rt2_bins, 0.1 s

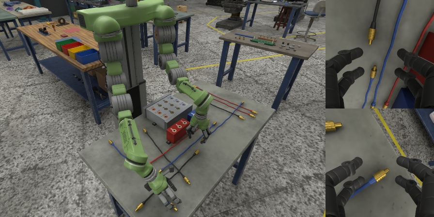R 675 -363 57, 52 29 -80, 79 -51 33, 53, tips 18 -35 147, 18 35 146, -18 35 146, -18 -35 146. L 555 -33 94, -2 1 -100, -98 -22 2, 54, tips 18 35 147, 18 -35 146, -18 -35 146, -18 35 146. Base. Camera 942 -688 852, -56 56 -60, 71 70 -1

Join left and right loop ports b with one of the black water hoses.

0 116 118 130 115 140 141 147 128 128 128 128 128 128 128 128 128 128 128 128 129 121 127 128 127 122 147 128 128 128 128 128 128 128 128 128 128 128 128 128 128 128
